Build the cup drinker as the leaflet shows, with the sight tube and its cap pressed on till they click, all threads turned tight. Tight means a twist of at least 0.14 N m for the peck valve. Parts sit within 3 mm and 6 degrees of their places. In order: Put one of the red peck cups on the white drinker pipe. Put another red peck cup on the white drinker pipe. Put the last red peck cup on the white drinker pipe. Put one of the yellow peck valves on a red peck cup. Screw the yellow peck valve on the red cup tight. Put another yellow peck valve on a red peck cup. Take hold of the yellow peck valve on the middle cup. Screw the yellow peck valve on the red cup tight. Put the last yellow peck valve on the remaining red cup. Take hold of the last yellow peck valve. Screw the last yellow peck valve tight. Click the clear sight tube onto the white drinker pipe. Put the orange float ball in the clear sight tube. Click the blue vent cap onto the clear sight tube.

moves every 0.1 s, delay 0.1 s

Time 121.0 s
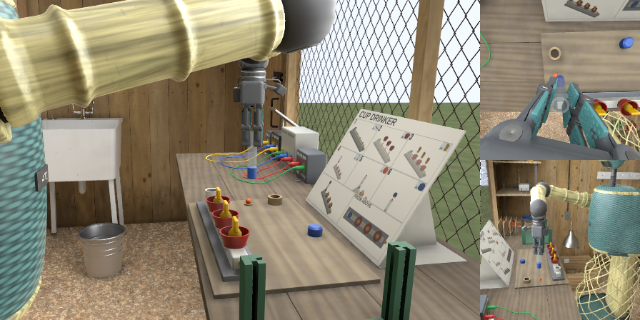C512 R503548519501600501489501401021e515484399

R452500477
R457500479
R470504485
R484508493
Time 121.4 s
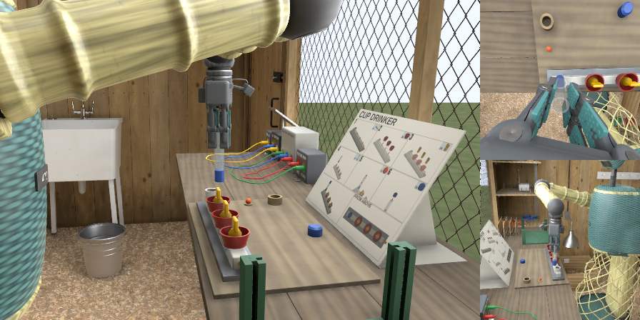C512 R483548510501600500489501401021e516480395

R494507498
hold
R499500499
hold
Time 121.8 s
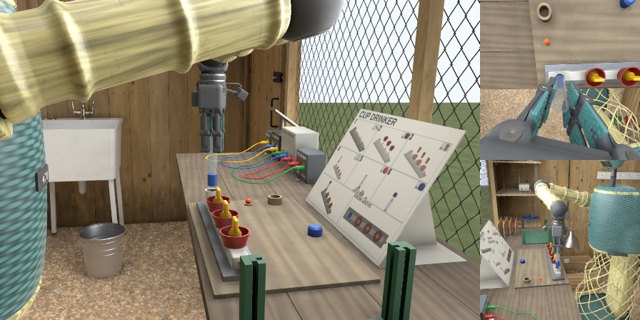C512 R481550509500600500489500401021e517481394

hold
hold
R500506501
R500512501
R500515500
